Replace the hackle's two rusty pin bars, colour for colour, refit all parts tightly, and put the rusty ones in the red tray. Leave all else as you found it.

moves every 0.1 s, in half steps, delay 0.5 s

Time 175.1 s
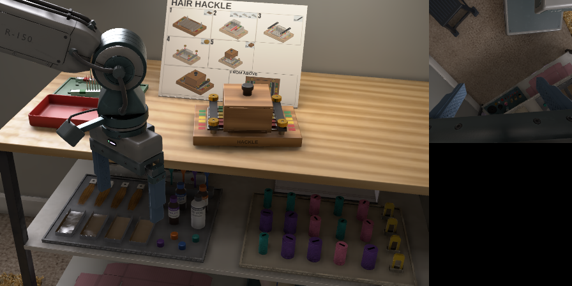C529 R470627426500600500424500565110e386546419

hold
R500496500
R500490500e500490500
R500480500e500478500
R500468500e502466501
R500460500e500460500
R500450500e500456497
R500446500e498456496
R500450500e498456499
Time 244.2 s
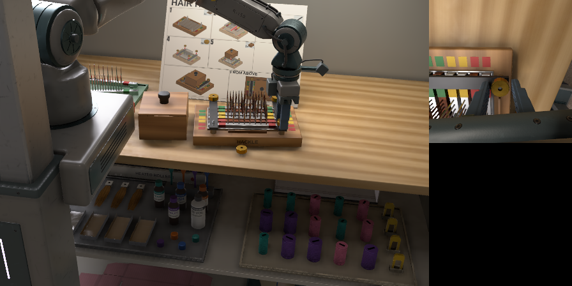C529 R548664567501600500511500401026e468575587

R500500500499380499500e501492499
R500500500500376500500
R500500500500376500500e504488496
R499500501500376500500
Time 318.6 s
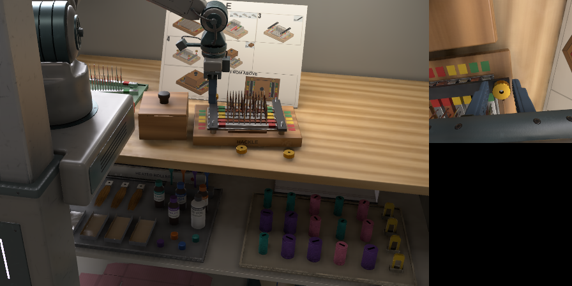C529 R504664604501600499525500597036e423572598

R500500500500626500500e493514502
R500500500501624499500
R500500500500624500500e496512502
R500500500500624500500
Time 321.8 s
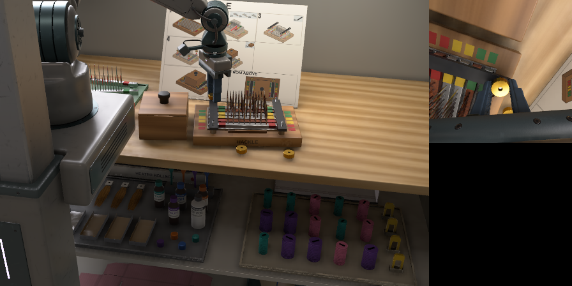C529 R505664604502600500439501580026e425568597

R496500496499376501500e510482495
R496500496499376501500
R497500497499382501500e511478494
R497500497499424501500
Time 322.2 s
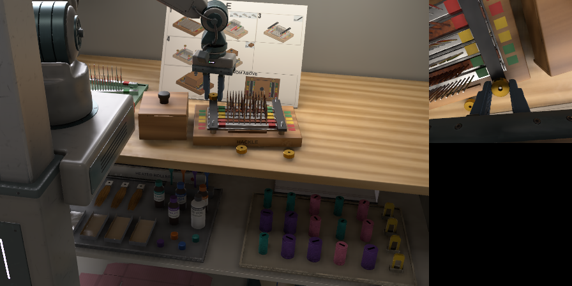C529 R505664605501600500400501502026e427565597

hold
hold
hold
R500500497497500500510
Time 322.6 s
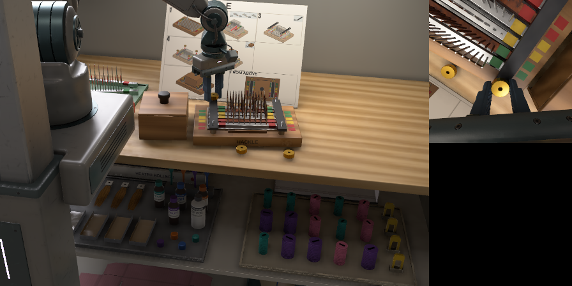C529 R505664604501600500436501423026e429560595

hold
R499500499500500500500
R500498500
R500498500500528500500
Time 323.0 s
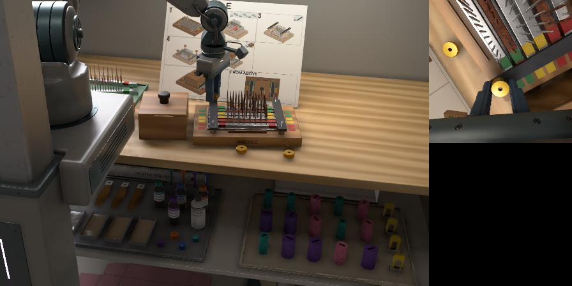C529 R505664604501600500455500411026e429560595

R501500499500576500500e490516505
R500502500500610500500
R500500500500622500500e486524506
R500498500500624500500
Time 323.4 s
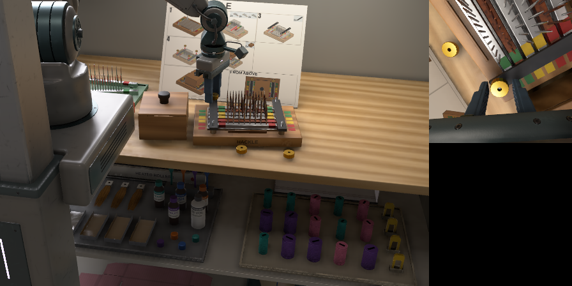C529 R504664604501600500455500411036e429560595

R500500500500624500500e489524506
R500500500500624500500
R500502500500624500500e490520505
R500500500500624500500
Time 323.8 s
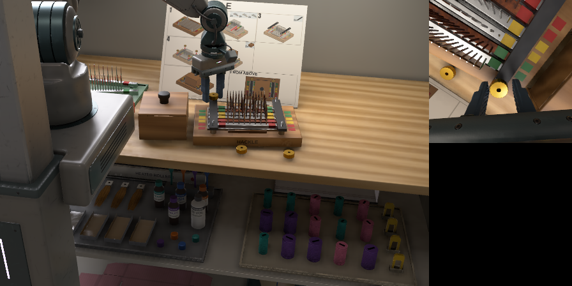C529 R505664604501600500409501459036e427563596

R500500500500624500500e492518503
R500500500500626500500
R499500499500626500500e494518503
R499500499500624500500
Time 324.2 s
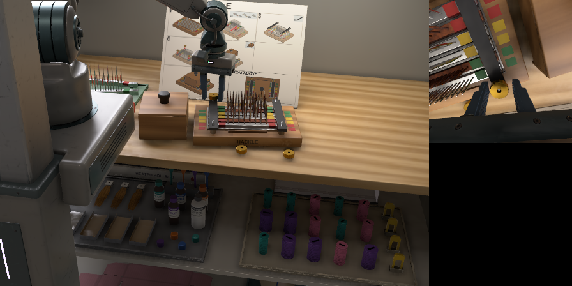C529 R505664604501600500411501545036e425567597

R500500500500624500500e494518503
R501500501500624500500
R500500500500624500500e496512502
R499500499500624500500
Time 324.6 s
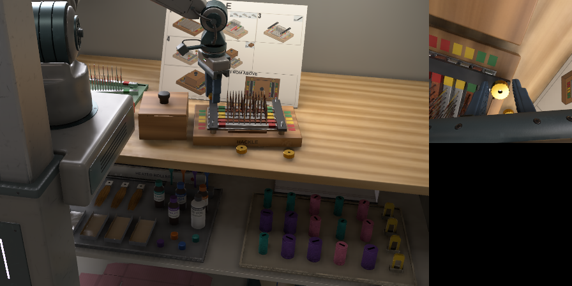C529 R504664604501600499481501598036e424570598

R500500497499626499500e493514502
R500500500500626500500
R500500500501624499500e496514502
R500500500500624500500
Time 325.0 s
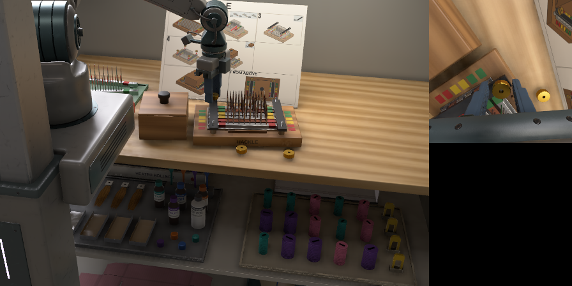C529 R504664604500600499564500576036e423573598

R500500500499624499500e494508500
R501500501499624499500e494508500
R500500500500624500500e496514502
R500498500500598500500
